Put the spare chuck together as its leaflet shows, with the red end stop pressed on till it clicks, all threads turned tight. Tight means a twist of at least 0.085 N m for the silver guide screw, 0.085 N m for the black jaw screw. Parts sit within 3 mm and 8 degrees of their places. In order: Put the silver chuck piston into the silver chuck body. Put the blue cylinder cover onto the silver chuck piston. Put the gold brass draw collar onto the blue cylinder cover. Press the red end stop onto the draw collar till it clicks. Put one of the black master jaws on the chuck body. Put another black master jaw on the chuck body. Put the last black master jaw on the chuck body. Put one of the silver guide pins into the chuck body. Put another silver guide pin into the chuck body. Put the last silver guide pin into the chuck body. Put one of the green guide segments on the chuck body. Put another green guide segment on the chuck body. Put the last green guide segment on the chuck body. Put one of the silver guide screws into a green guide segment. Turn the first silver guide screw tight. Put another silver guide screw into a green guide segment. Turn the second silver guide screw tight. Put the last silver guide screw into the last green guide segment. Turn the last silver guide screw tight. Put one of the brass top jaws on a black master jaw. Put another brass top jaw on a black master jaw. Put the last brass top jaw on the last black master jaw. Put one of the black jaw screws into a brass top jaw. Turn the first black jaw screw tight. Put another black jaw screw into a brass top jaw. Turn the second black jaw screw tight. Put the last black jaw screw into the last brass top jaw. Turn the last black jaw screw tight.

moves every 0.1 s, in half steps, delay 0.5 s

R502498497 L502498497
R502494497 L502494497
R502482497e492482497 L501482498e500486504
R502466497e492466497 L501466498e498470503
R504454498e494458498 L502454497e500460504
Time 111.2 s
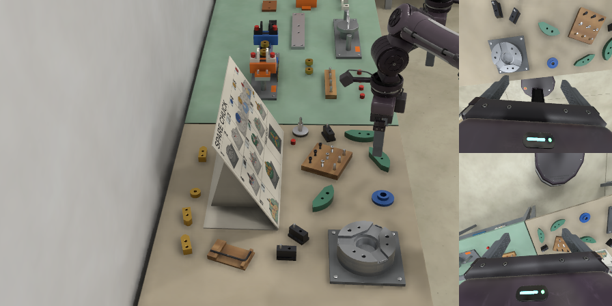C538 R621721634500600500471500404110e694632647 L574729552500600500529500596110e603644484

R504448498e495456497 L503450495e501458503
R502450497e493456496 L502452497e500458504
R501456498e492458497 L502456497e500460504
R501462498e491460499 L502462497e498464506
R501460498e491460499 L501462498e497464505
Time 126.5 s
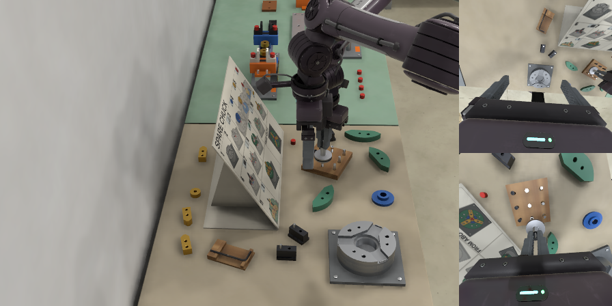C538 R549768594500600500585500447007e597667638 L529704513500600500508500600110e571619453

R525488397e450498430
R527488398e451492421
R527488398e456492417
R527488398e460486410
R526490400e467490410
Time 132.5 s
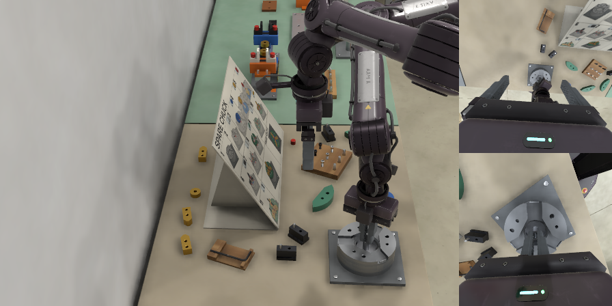C538 R565778521499600500585500447017e571674586 L529704513500600500508500600110e571619453

R503470502
R506466509e497478512
R510464518500500500527e498474522
R516472539e501480539
R523484557e506488554
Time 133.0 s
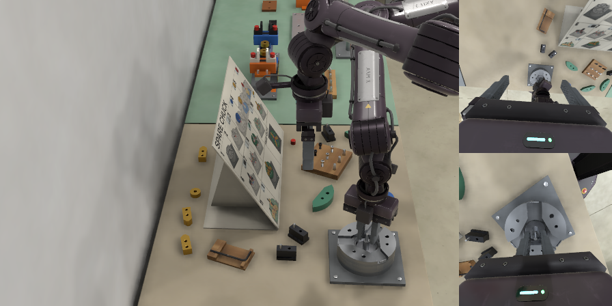C538 R565776521500600500585500447020e570672586 L529704513500600500508500600110e571619453

R529496573e512494570
R533504585e519494581
R535512591e525494583
R536516592e533498583
R537518590e538498581
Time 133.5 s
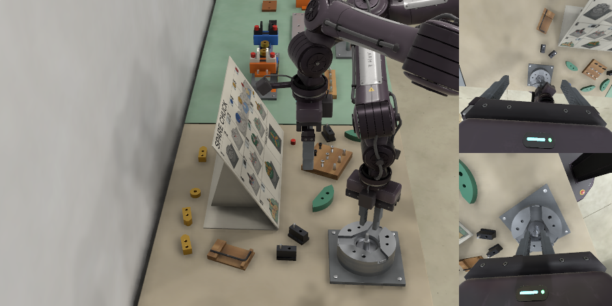C538 R567768527499600500585501447023e571667595 L529704513500600500508500600110e571619453

R537520587e543496577
R533524583e546498570
R529528573
R524528556
R517526537
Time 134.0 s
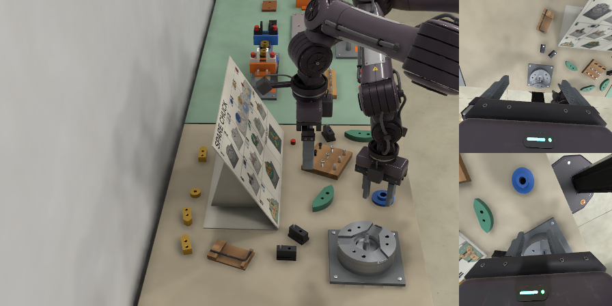C538 R576770548499600500585500447047e577666613 L529704513500600500508500600110e571619453

R509522520e521520518
R505516508e515524510
R503508499e504514500
hold
hold
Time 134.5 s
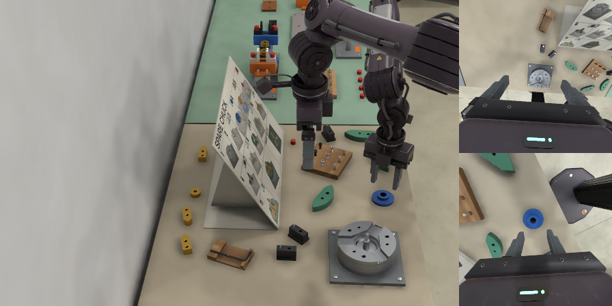C538 R584777570500600500585500447047e589666631 L529704513500600500508500600110e571619453

hold
hold
hold
hold
R502498497
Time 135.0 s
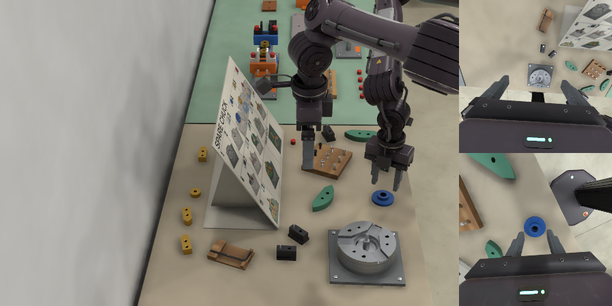C538 R585781572500600500585500447047e593670634 L529704513500600500508500600110e571619453

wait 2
R503504499
R500510500
R500520500
R500526500
R500528500
R500528500
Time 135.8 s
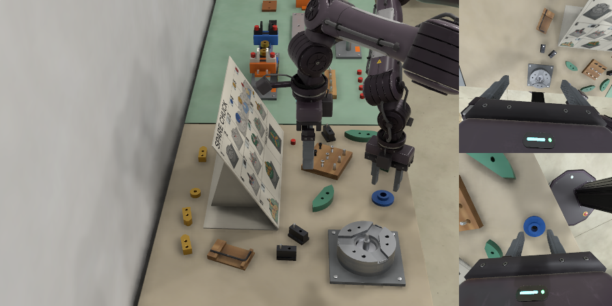C538 R585781572500600500585500447047e593670634 L529704513500600500508500600110e571619453

R501520498
R503512499
R501506498
hold
hold
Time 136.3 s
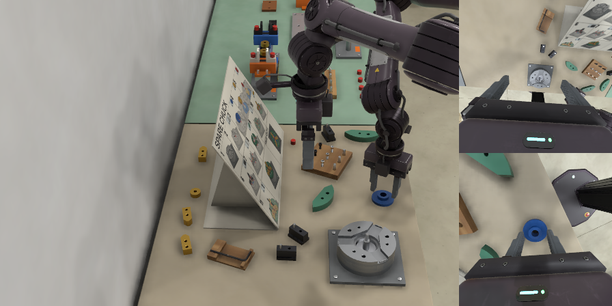C538 R585789572500600500585500447047e592674632 L529704513500600500508500600110e571619453

R501498498500500500460
R503498499500500500460
R503498499500500500460
hold
hold
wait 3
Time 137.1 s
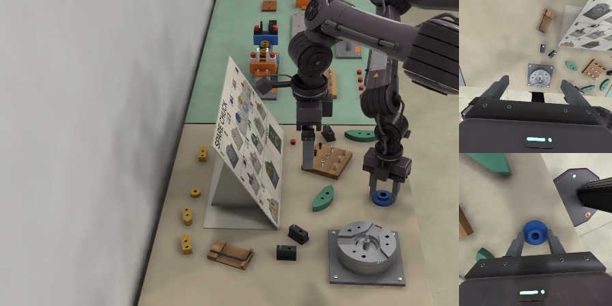C538 R585791572500600500585500447047e592675632 L529704513500600500508500600110e571619453

R501498498500500500466
hold
hold
hold
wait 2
R503492499
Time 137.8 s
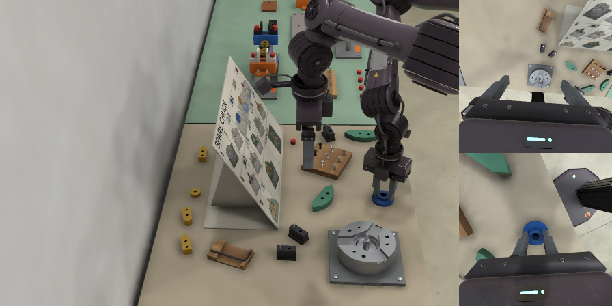C538 R585791572500600500585500447029e592675632 L529704513500600500508500600110e571619453

R503486499
R501476498
R499464494
R496456483
R493452470e477478483
R484454452e462480464
R477456436
R474456422
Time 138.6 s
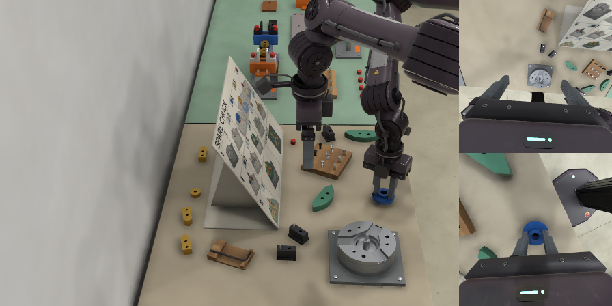C538 R585787572500600500585500447029e593673633 L529704513500600500508500600110e571619453

R471458415
R471464412
R471468412e460494418
R470472410e464490415
R470478410
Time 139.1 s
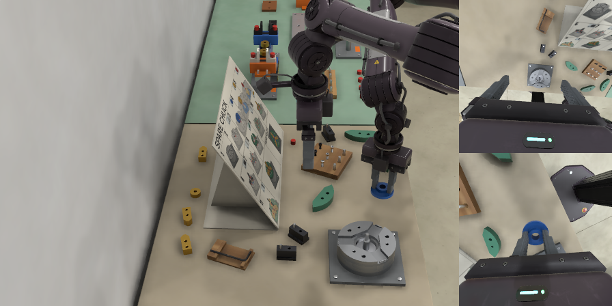C538 R580774560500600500585500447029e583669623 L529704513500600500508500600110e571619453

R473490419
R476502433
R484512452
R491516470
R497516486
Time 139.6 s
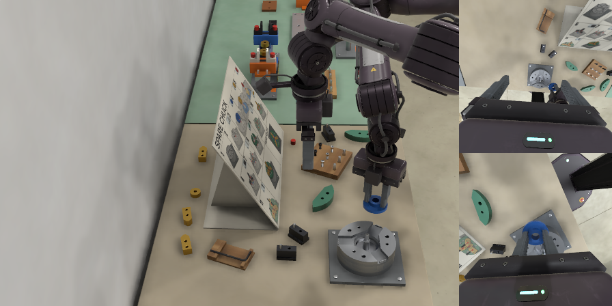C538 R570765535500600500585500447029e572668600 L529704513500600500508500600110e571619453

R501512498
R503506502
hold
hold
R502498501
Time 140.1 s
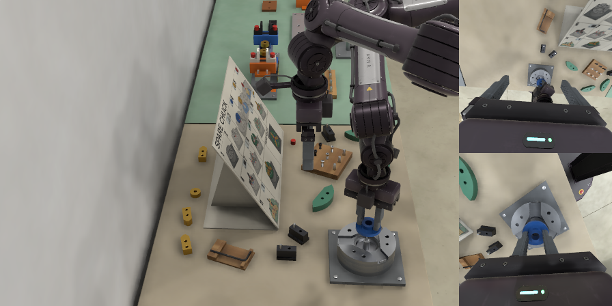C538 R565768521500600500585500447029e570671588 L529704513500600500508500600110e571619453

hold
hold
R501498503
hold
hold
R503498502
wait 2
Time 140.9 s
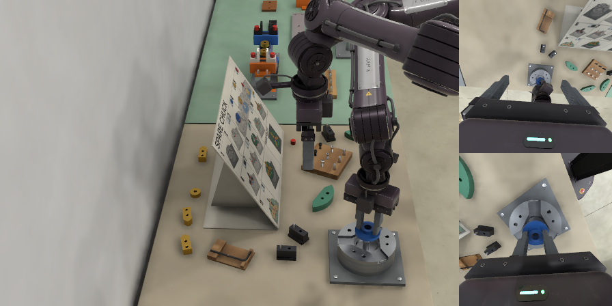C538 R565769521500600500585500447029e570671588 L529704513500600500508500600110e571619453

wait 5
R503500499
R503504499
R503508499
R503510499
R503510502
R503508502
R502508501
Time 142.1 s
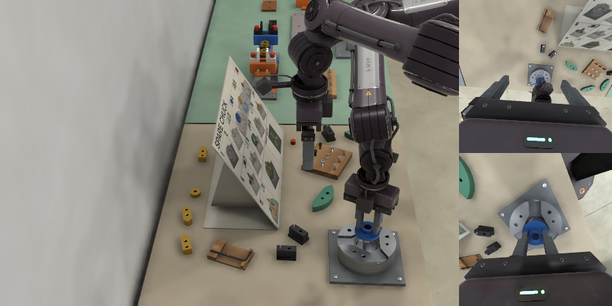C538 R565770521500600500585500447029e570672588 L529704513500600500508500600110e571619453

R502508501
R502508501
R502510501
R503510502
R503508502
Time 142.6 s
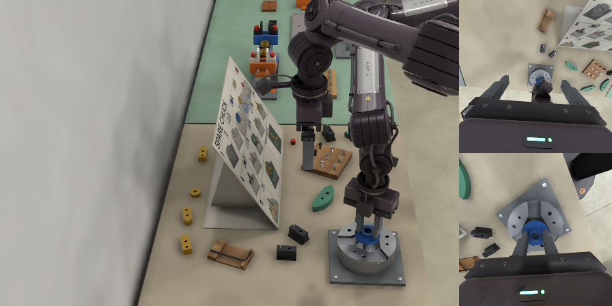C538 R565773521500600500585500447029e571673587 L529704513500600500508500600110e571619453

R502508501
R503508499
R503508499
R502508501
R502508501
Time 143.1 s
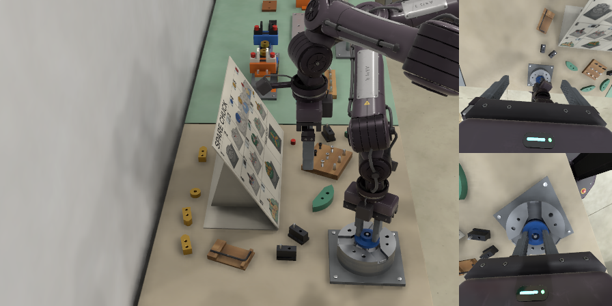C538 R565776521500600500585500447029e571675587 L529704513500600500508500600110e571619453

R502508501e499496494
R502508501e499496494
R502508501e502508497
R503508502e503510499
Re501504498
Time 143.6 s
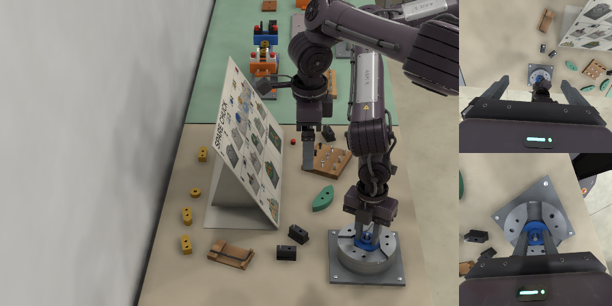C538 R565778521500600500585500447029e571677587 L529704513500600500508500600110e571619453

hold
R502498501
hold
hold
hold
hold
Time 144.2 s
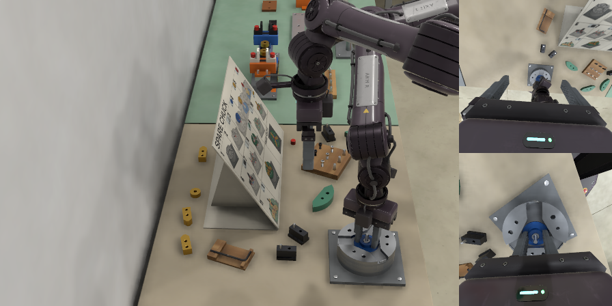C538 R565780521500600500585500447029e572677586 L529704513500600500508500600110e571619453

hold
R502498501500500500510
R502498501500500500506
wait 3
R504500500
R504496500
R503490502
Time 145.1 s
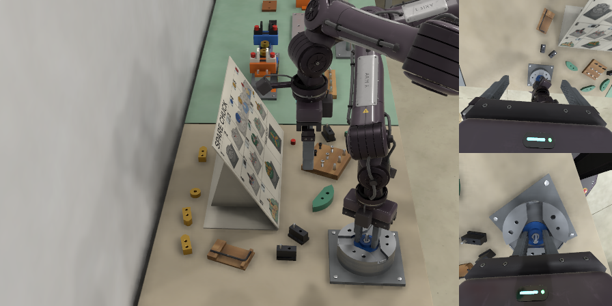C538 R565780521500600500585500447035e572677586 L529704513500600500508500600110e571619453

R502482501
R502472501
R502462501500498500500
R502456501500496500500
R502458501500488500511
R503466502500476500500
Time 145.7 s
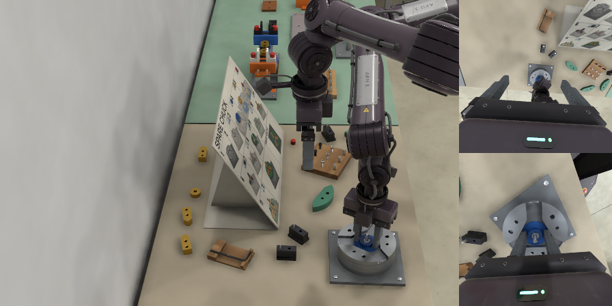C538 R565779521500600500585500447035e571676586 L529704513500600500508500600110e571619453

R503474499500462500500
R502482501500450500500
R502488501500448500500e495472492
R502490501500452500500
R502492501502462501500
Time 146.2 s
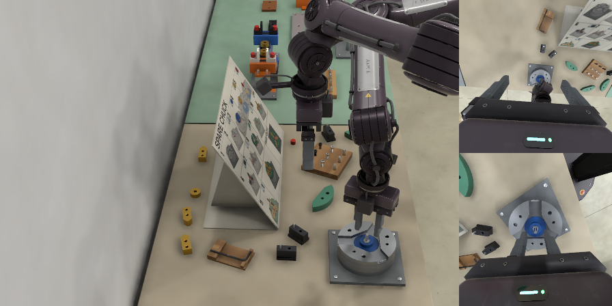C538 R565769521500600500587500451035e570671588 L529704513500600500508500600110e571619453

R504496500500476500500
R503498502500486500500
hold
hold
hold
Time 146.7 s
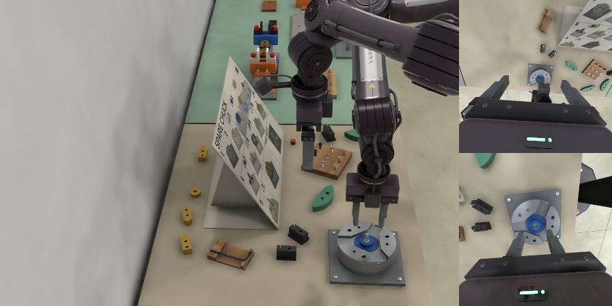C538 R565765521500600500600500496046e569664587 L529704513500600500508500600110e571619453

R503498499 B505499504
B513499512
B521498520
B528497526
B535497532
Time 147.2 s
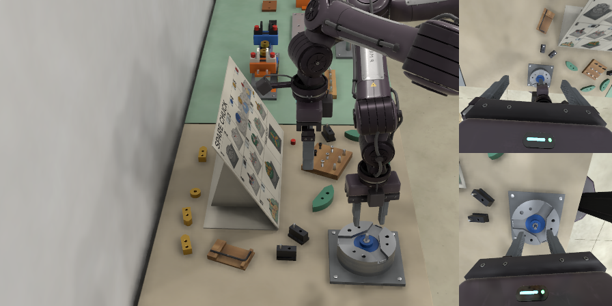C538 R565764521500600500600500505046e569663587 L529704513500600500508500600110e571619453

B539497536
B540497538
B540497538
B538497535
B534497532
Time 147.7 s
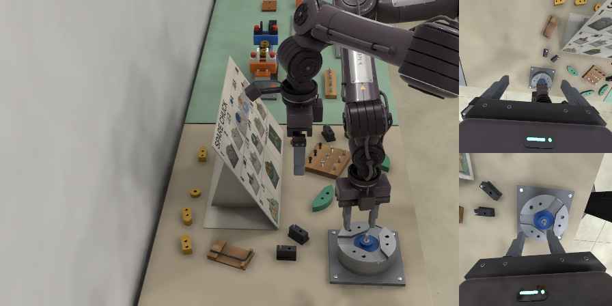C538 R555764516500600500599500512046e552663581 L519704506500600500502500600110e564619449

B528498527
B521498520
B513498512
hold
hold
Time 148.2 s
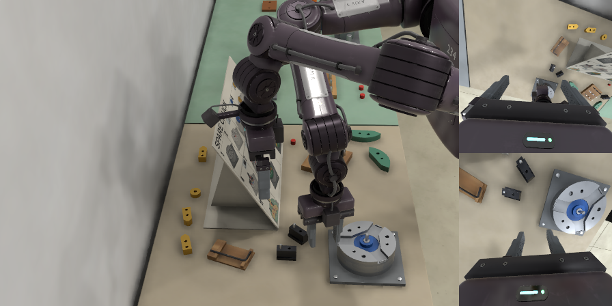C538 R535764505500600500597500526046e523663569 L501704489500600500487500599110e555619439

hold
hold
hold
hold
hold
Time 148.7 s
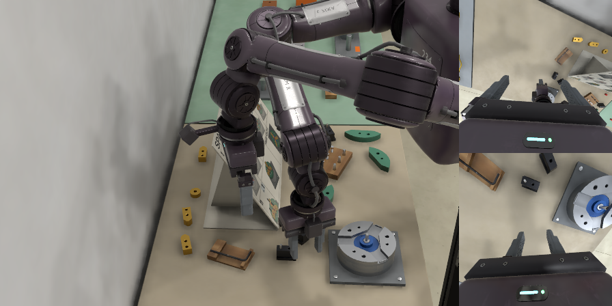C538 R528764500500600500595500531046e515663564 L495704483500600500482500598110e552619435

hold
hold
R496498507500492500500
R481500511500484500500
R464502520500472500500
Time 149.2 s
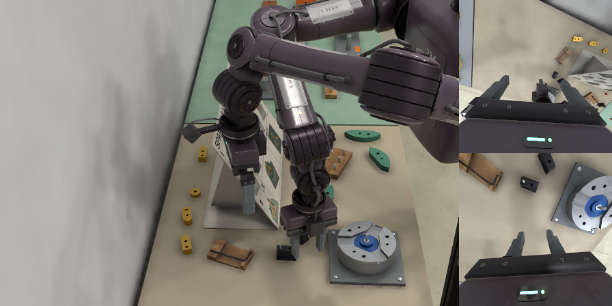C538 R528764500500600500595500531046e515663564 L495704483500600500482500598110e552619436

R449504527500458500500
R438504534499446502500
R429504540500438500500
R426504541500436500500e497472519
R428504539499436502500e500470512
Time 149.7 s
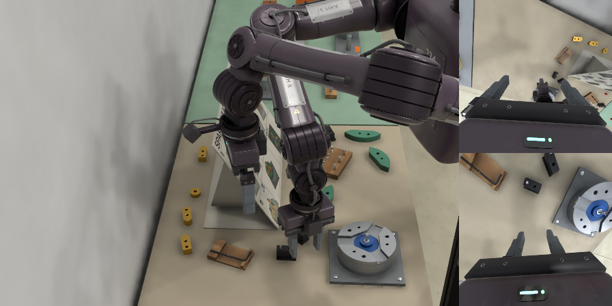C538 R525764501500600500592500540046e515662567 L496704483500600500482500598110e552619436

R426504538499436502500
R425504540500436500500
R425504540500436500500e499494509
R428504539500436500500e498506511
R428504539500436500500e498522511
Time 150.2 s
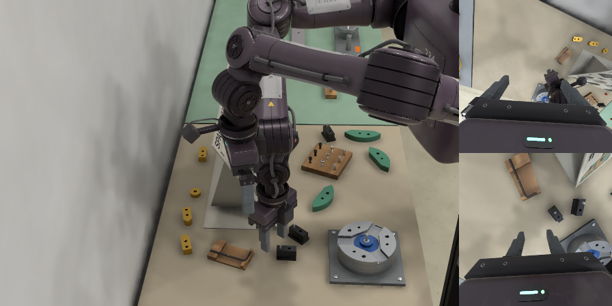C538 R506766512500600500557500582046e514654573 L495704483500600500482500598110e552619436

R428504539499434502500e499530509 Le497502505
R428504539499434502500e500530504
R428506539502436501500e501534491
R431504541502436501500e501534487 Le494504506
R439504544499434502500e500528488 L503498499
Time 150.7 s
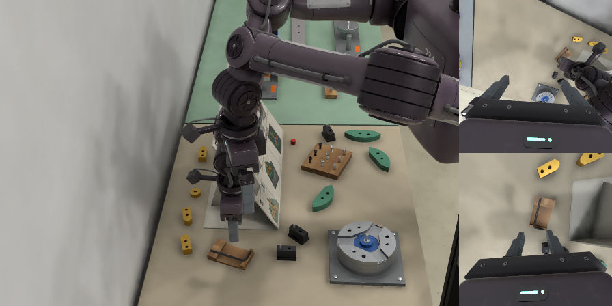C538 R485768523500600500499500600046e514654576 L495704483500600500482500598110e552619436

R452506553499436502500e501526498
R472510563500436500500e503524514
R487506572500436500500e501512532
R500506581499436502500e501502550
R508508584499436502500e504504557
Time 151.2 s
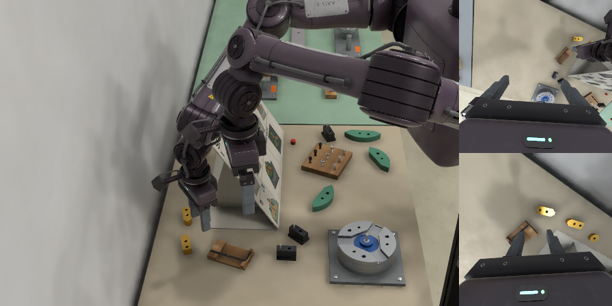C538 R464769534500600500440500580046e514661577 L495704483500600500482500598110e552619436

R510508585502436501500e509506553
R513510584502434501500e509500549
R511510583500436500500e510500544
R508510576500440500500e509502534
R510514570500446500500
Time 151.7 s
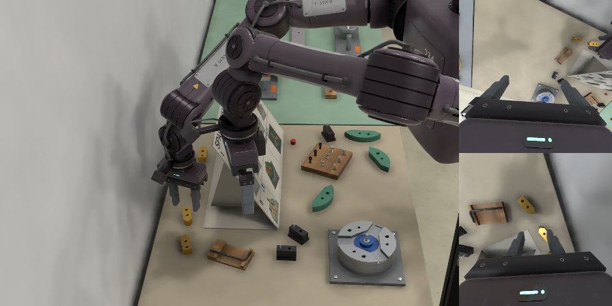C538 R459772554500600499405500531046e515663590 L495704483500600500482500598110e552619436

R508518555500458500500
R507522538500470500500
R505518518502484501500
R504512505
R501506498
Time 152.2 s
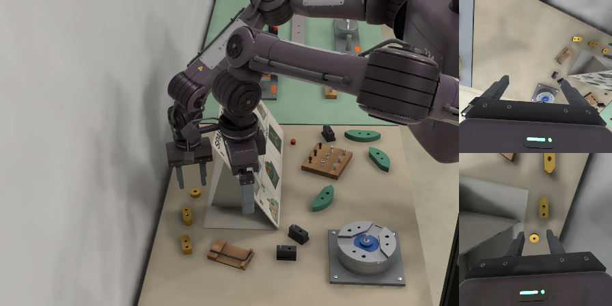C538 R461776576500600499404499471046e518662604 L495704483500600500482500598110e552619436

R503500499500500500500
hold
hold
hold
R504498498
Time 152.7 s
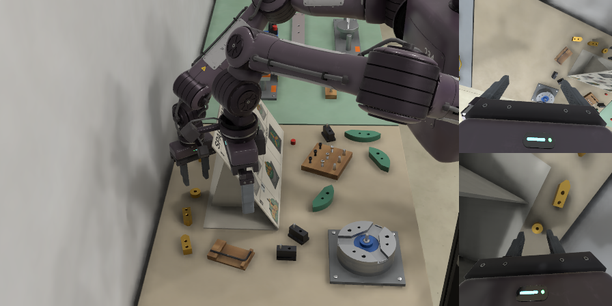C538 R462781584500600500412500453046e519664604 L495704483500600500482500598110e552619436

R505498496
R506498494
hold
hold
hold
R503500499
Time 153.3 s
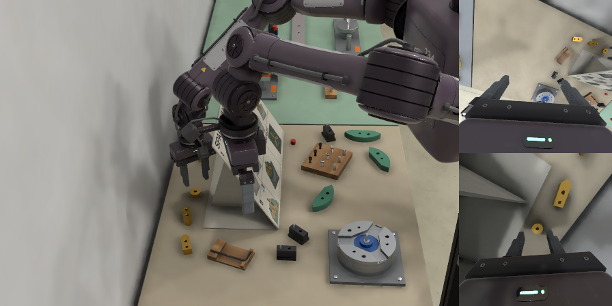C538 R462781584500600500412500453046e519664604 L495704483500600500482500598110e552619436

R501506498
R500514500
R499520502
R498524499
R498528499
R500526500
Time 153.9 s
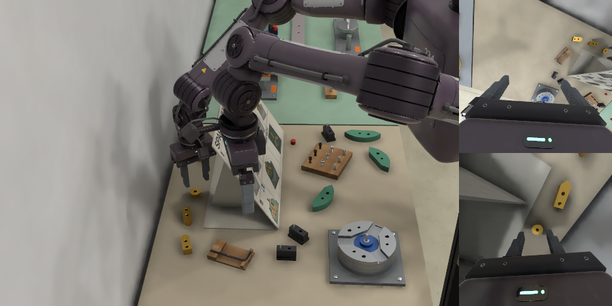C538 R462782583500600500412500453046e519664604 L495704483500600500482500598110e552619436

R501524498
R501516498
R503508499
R504502500
hold
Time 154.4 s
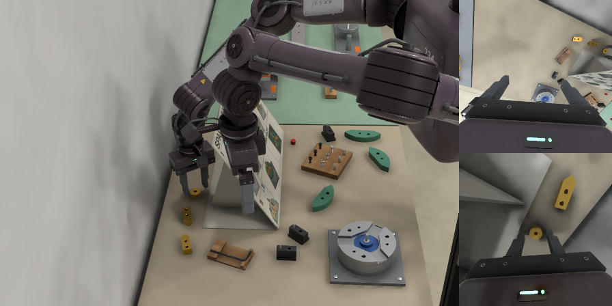C538 R461789583500600500412500453046e518670599 L495704483500600500482500598110e552619436

R503496499500500500460
R503496499500500500460
R503498499500500500460
hold
R506498499502500501460
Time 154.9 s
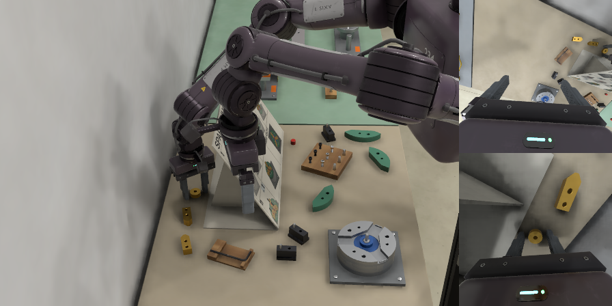C538 R461792583500600500412500453046e518673598 L495704483500600500482500598110e552619436

R504496500502500501472
R503496499500500500500
hold
hold
hold
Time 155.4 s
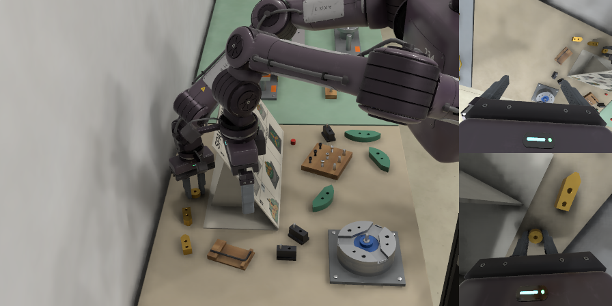C538 R461792583500600500412500453028e518673598 L495704483500600500482500598110e552619436

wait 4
R504496500
hold
hold
hold
R503490499
R503482499
R504470498
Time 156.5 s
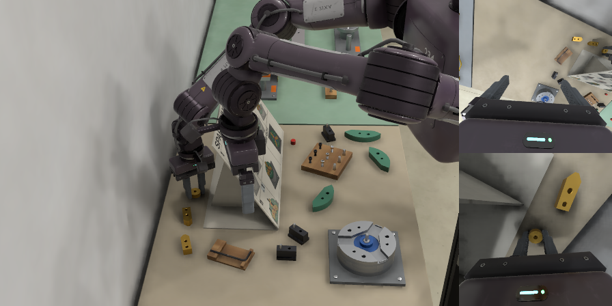C538 R461792584500600500412500453028e518673598 L495704483500600500482500598110e552619436

R504460493
R503456476
R500458455
R499466431
R498472411
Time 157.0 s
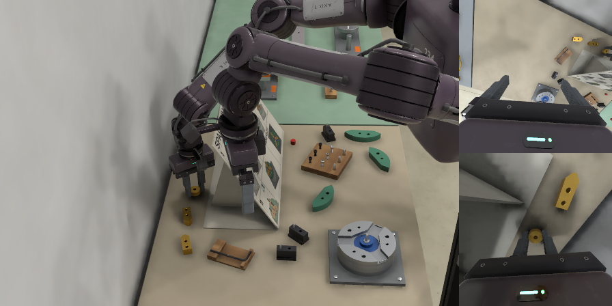C538 R461789584500600500412500453028e518670600 L495704483500600500482500598110e552619436

R498476399
R498480395
R498482395
R497480396
R502480400
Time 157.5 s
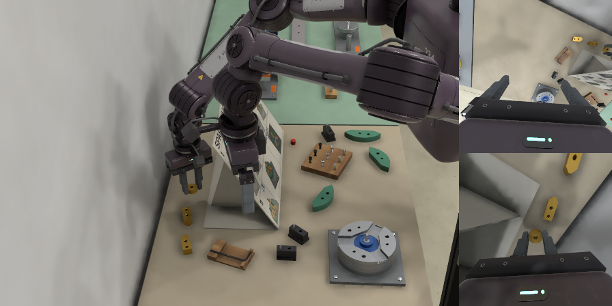C538 R460779569500600500412500453028e516664595 L495704483500600500482500598110e552619436

R511480405
R531482425
R553482446
R578484471
R596486490
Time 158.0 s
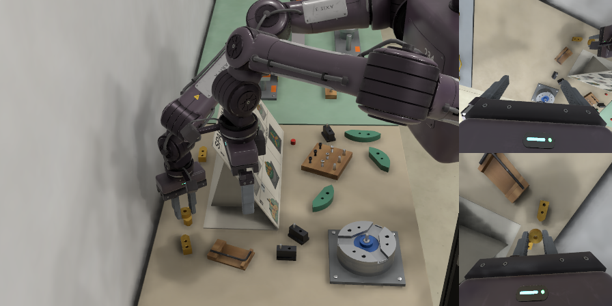C538 R458774540500600500412500453028e514666574 L495704483500600500482500598110e552619436

R606486497
R609486496
R608486495
R608486495
R608486495
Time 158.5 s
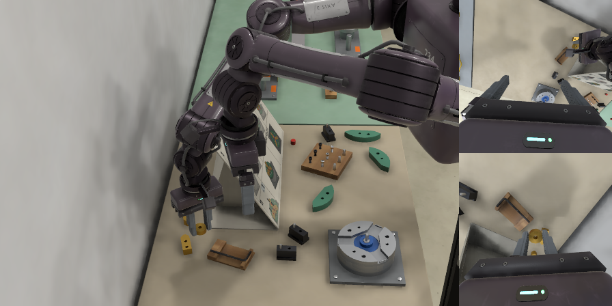C538 R474770526499600500412499453028e514661577 L495704483500600500482500598110e552619436

R608486495
R608486495
R606488497
R596490498
R582490498
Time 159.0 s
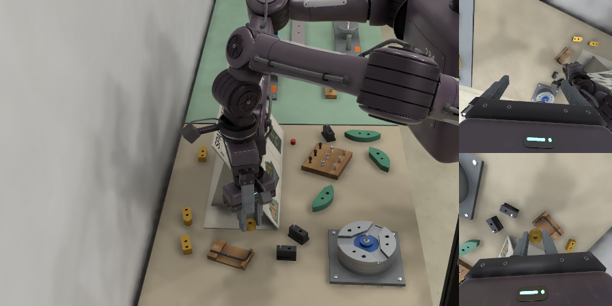C538 R504767524499600500412499453028e514658587 L495704483500600500482500598110e552619436

R559492497
R537494498
R517496499
hold
hold
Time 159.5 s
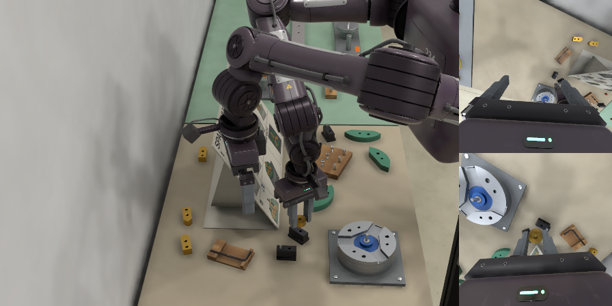C538 R530764523499600500412499453028e514660585 L495704483500600500482500598110e552619436

hold
R502500501
R502502501
hold
hold
R502498501
